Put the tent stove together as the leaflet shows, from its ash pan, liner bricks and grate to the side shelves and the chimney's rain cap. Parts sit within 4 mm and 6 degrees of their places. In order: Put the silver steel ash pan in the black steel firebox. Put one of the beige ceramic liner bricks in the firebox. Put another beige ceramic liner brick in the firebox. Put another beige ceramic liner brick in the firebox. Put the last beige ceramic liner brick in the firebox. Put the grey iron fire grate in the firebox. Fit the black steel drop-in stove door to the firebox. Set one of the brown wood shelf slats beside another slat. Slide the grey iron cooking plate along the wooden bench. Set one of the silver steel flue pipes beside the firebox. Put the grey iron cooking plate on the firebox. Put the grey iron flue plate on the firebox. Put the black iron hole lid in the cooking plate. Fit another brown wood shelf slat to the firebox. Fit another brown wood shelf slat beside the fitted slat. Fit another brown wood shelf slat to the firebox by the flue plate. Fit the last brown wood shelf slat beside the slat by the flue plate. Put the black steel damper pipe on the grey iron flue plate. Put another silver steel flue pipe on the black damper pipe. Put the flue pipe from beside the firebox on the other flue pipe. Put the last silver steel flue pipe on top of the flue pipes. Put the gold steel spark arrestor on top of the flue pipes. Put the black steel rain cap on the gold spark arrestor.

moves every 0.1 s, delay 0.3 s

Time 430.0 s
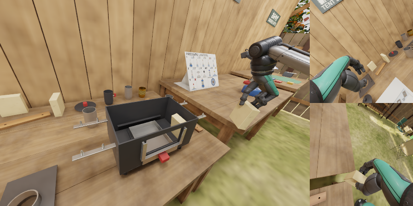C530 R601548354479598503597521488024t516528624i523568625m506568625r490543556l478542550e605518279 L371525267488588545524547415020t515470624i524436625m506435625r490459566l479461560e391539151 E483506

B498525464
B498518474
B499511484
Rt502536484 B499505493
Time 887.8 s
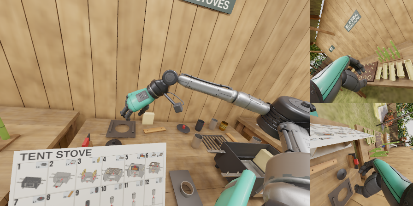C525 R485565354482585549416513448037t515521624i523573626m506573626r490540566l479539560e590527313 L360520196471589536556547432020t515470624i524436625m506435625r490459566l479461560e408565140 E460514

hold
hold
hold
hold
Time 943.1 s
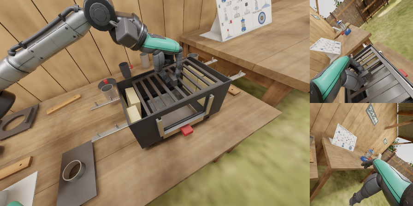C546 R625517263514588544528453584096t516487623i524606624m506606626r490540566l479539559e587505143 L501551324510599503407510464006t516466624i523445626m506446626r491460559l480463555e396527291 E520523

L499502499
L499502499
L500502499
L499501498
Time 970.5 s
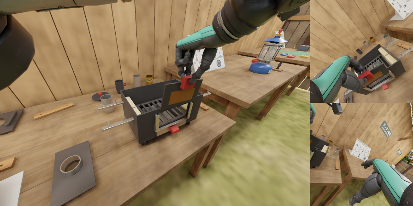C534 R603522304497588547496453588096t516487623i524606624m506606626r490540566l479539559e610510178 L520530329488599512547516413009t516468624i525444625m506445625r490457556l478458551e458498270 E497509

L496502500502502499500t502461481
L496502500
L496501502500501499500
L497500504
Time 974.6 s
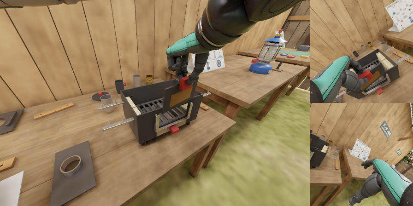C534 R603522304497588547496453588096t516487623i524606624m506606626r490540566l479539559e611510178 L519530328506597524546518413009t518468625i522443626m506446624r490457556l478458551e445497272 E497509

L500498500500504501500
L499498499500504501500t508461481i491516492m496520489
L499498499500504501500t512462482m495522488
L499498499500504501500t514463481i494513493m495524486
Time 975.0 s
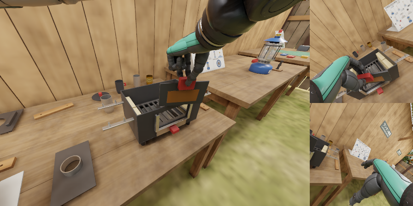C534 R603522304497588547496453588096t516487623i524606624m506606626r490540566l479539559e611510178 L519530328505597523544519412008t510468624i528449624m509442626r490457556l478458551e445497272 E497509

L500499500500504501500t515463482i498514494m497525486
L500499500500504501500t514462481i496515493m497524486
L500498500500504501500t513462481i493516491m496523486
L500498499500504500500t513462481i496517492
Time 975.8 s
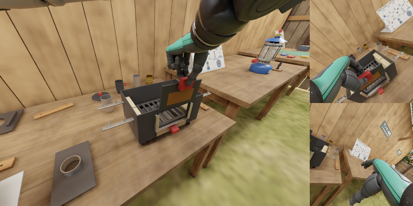C534 R603522304497588547496453588096t516487623i524606624m506606626r490540566l479539559e611510178 L519531328505597522533519408009t519469625i525444625m507446624r490457556l478458551e442497273 E497509

hold
L500498500500501500500t499461481i496521490
Li493521490
hold
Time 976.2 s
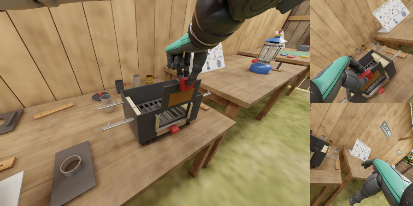C534 R603522304497588547496453588096t516487623i524606624m506606626r490540566l479539559e611510178 L519531328505598521528519406009t521469624i525443626m506447624r490457556l478458551e440498273 E497509

Lt500461480i498519491m499517489
hold
L499499499501500500500t499461480m499516490
L499501501t498461481m498515491
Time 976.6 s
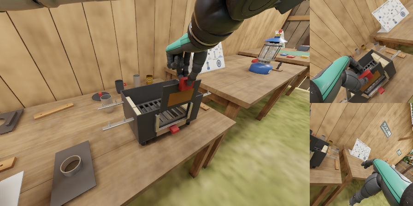C534 R603522304497588547496453588096t516487623i524606624m506606626r490540566l479539559e611510178 L519531329505598521527519406008t520468624i521443625m505447624r490457556l478458551e440498273 E497509

L498502502501500501500
L498503503501500501500
L498503502502501501500t497461481m497514492
L498502502
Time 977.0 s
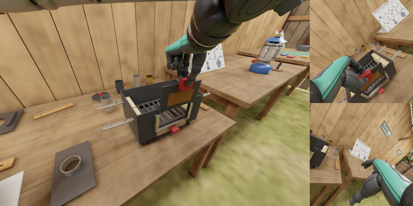C534 R603522304497588547496453588096t516487623i524606624m506606626r490540566l479539559e611510178 L518531329505598521527519406009t520469624i522443625m507447624r490457556l478458551e440498273 E497509

L498501503
L497500504t497461481i498518492m498516491
L496499505500499501500
L496499505
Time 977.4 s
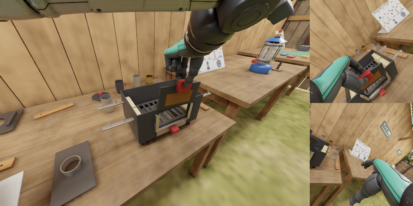C534 R603522304497588547496453588096t516487623i524606624m506606626r490540566l479539559e611510178 L517533330504597523526521406009t518468624i522443625m507446624r490457556l478458551e439499273 E497509

L497500504t497462481m499518489
L498502502
L499503501500501501500e500500500
L500504500t496462481i497520491m498516490e501498499
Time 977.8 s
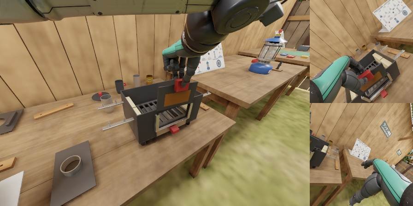C534 R603522304497588547496453588096t516487623i524606624m506606626r490540566l479539559e611510178 L516534332503597522527521406009t518468624i523442626m505446625r490457556l478458551e439499274 E497509

L501503501
L503503502
L504502503t494460480i489520490m497514491
L504501504
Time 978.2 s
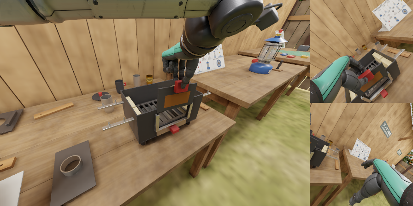C534 R603522304497588547496453588096t516487623i524606624m506606626r490540566l479539559e611510178 L516535333502598522527520406009t520469624i529443626m508446625r490457556l478458551e439499274 E497509

L501501502502501499500
L498502500502501498500t496461481m498516491
L496503499503501497500
L495503499503501496500
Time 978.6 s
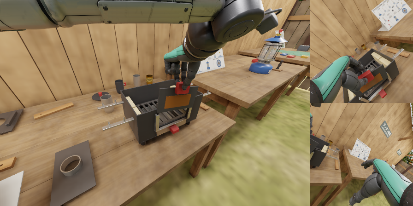C534 R603522304497588547496453588096t516487623i524606624m506606626r490540566l479539559e611510178 L518537334502598521527520406010t518469624i528443626m506446624r490457556l478458551e441500274 E497509

L495503498501501496500m497514492
L496503498500501497500
L496504498500501497500
L497505498500501498500i492521490m497513493
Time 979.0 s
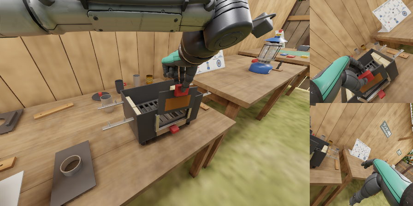C534 R603522304497588547496453588096t516487623i524606624m506606626r490540566l479539559e611510178 L517538333507597524528521406010t518469624i527443626m508446625r490457556l478458551e438501275 E497509

L497505499
L497504500500500499500m496512494
L498504500499500499500
L498504500
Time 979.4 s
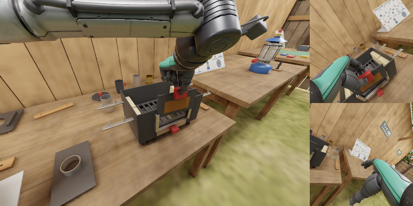C534 R603522304497588547496453588096t516487623i524606624m506606626r490540566l479539559e611510178 L516541332510597522528519406010t517469624i526443626m509446625r490457556l478458551e435502275 E497509

Li495520491m497514492
hold
Lm498515491
Li494521490m499516490
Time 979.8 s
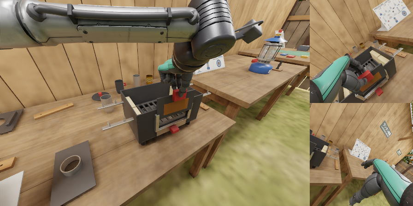C534 R603522304497588547496453588096t516487623i524606624m506606626r490540566l479539559e610510178 L515542332511597522529518406010t516469624i524443626m507446625r490457556l478458551e434503275 E497509

L498505500501500500500
L496518500503498500500m498515491
L495528501504496500500e499507503
L495528502m498514492e499507503
L496522502m497512493e499507503
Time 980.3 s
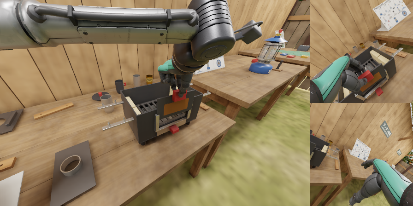C534 R603522304497588547496453588096t516487623i524606624m506606626r490540566l479539559e610510178 L515543332511597522529518406010t517469624i526443626m507446624r490457556l478458551e434504276 E497509

L495516502e498505502
L495512503m499515491
L495506503
hold
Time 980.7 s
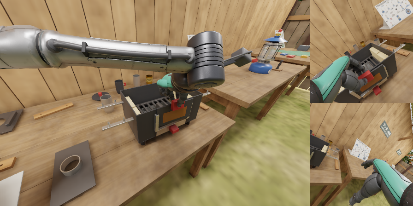C534 R603522304497588547496453588096t516487623i524606624m506606626r490540566l479539559e610510178 L515553332511596526532521408010t517470624i527444625m506446624r490457556l478458551e434507277 E497509

Li493520490m500516491
hold
L494503503
L495500503i497517492m498512494
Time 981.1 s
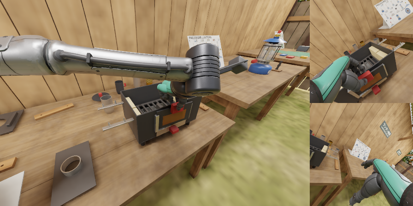C534 R603523304497588547496453588096t516487623i524606624m506606626r490540566l479539559e610510179 L515555333511596526532521408009t516470625i526444625m504447623r490457556l478458551e434508278 E497509

L495496503
L494490503
L494482503m501517489
L494474502t497460481i499516493m502518489
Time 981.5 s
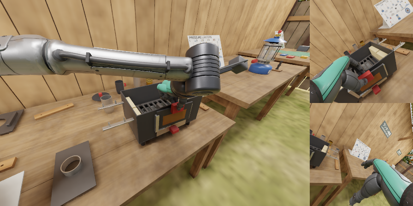C534 R603523304497588547496453588096t516487623i524606624m506606626r490540566l479539559e610510179 L515555332511596526532521408009t516470624i522445625m506447624r490457556l478458551e434508278 E497509

L495469503t497459480m501516489
L496469503m499513492e500487494
L498470503i500515494m499512493e502487494
L498472502e501488494
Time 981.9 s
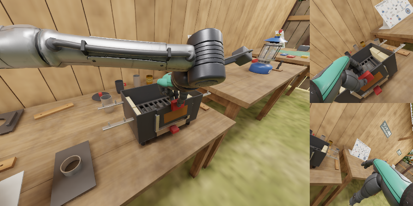C534 R603522304497588547496453588096t516487623i524606624m506606626r490540566l479539559e610510178 L515550332511596525532521408010t515471625i520445625m506447624r490457556l478458551e434506277 E497509

L498477501i500516493m497511494
L499483500
L500486501i497517492
Li495519491m497512493
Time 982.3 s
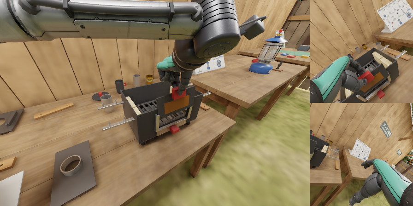C534 R603522304497588547496453588096t516487623i524606624m506606626r490540566l479539559e610510178 L514539333511596525533521408010t515470625i522444626m509446625r490457556l478458551e434501274 E497509

L499495500
hold
hold
L499494501t499459480i491519490m497513493
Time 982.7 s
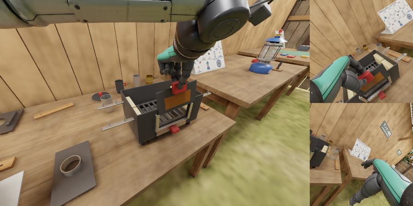C534 R603522304497588547496453588096t516487623i524606624m506606626r490540566l479539559e610510178 L514535333511596525533521408010t514470624i524444626m508445625r490457556l478458551e435500274 E497509

L500491501
L500489500
L500490499t503460481i495519491m498517490
L500490499m498519489
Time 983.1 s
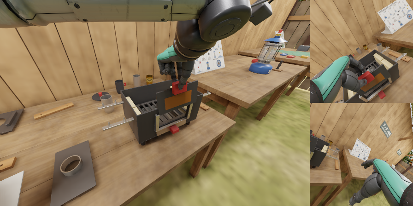C534 R603522304497588547496453588096t516487623i524606624m506606626r490540566l479539559e611510178 L514535332511596525533520408010t514470624i527445625m508446625r490457556l478458551e435500274 E497509

L500490500
L499493500t505461482m496517490
hold
hold
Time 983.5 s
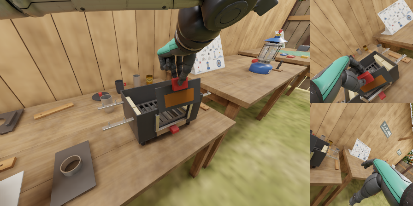C534 R603522304497588547496453588096t516487623i524606624m506606626r490540566l479539559e611510178 L515531332511596525533520408010t511469624i525444625m508444626r490457556l478458551e435499273 E497509

Lt506461481i494520490
hold
L500498499501498501500
L501498499501496502500t508461482i498518492
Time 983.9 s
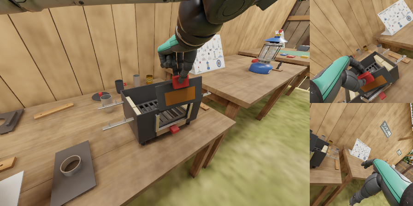C534 R603522304497588547496453588096t516487623i524606624m506606626r490540566l479539559e611510178 L515530332511596525533520408010t511469624i526444625m510444626r490457556l478458551e435499273 E497509

L502498498500494503500
L502498498500494503500t508461481m495518489
L502499498500494503500
L502499498499494502500
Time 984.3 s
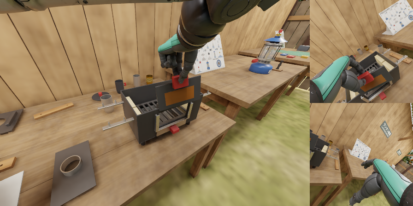C534 R603522304497588547496453588096t516487623i524606624m506606626r490540566l479539559e611510178 L515530332509596526535521409010t511469624i521444625m510444626r490457556l478458551e437498273 E497509

L503499497499494502500t509461481i501517493m497519489
L503499498499494502500
L503499498499494503500
L502498498500494502500t509460481i497518492
